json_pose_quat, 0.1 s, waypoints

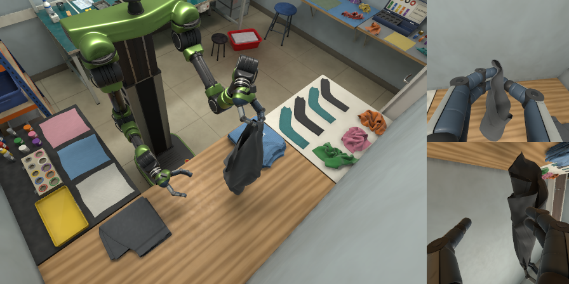R 605 -183 1067, 77 62 -18, -63 78 0, 94, tips 0 -56 146, 12 55 147, -12 55 147. L 717 74 1474, 90 -17 -40, -19 -98 0, 0, tips 0 3 141, 12 -9 145, -12 -9 145. Base. Camera 982 -423 2160, -37 39 -84, 65 76 7
{"right": {"position": [0.605, -0.183, 1.067], "rotation": [0.606, -0.256, 0.723, 0.212], "gripper": 0.094, "thumb": [0.000, -0.056, 0.146], "index": [0.012, 0.055, 0.147], "middle": [-0.012, 0.055, 0.147]}, "left": {"position": [0.717, 0.074, 1.474], "rotation": [0.052, 0.834, -0.080, 0.544], "gripper": 0.000, "thumb": [0.000, 0.003, 0.141], "index": [0.012, -0.009, 0.145], "middle": [-0.012, -0.009, 0.145]}, "base": [0.000, 0.000, 0.000]}

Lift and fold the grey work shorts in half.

{"right": {"position": [0.606, -0.183, 1.067], "rotation": [0.607, -0.253, 0.724, 0.209]}, "left": {"position": [0.717, 0.073, 1.474], "thumb": [0.000, -0.010, 0.134], "index": [0.012, 0.004, 0.139], "middle": [-0.012, 0.004, 0.138]}}
